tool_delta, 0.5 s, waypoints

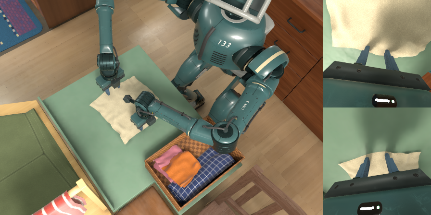R -160 1199 639, 0 100 0, 74 0 67, 44. L -16 1199 478, 0 100 0, 75 0 66, 43. Base. Camera 1212, 4 91 42, 100 -4 0

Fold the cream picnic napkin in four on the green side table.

R501501506499501500497 L500500506499500500497 B500500500
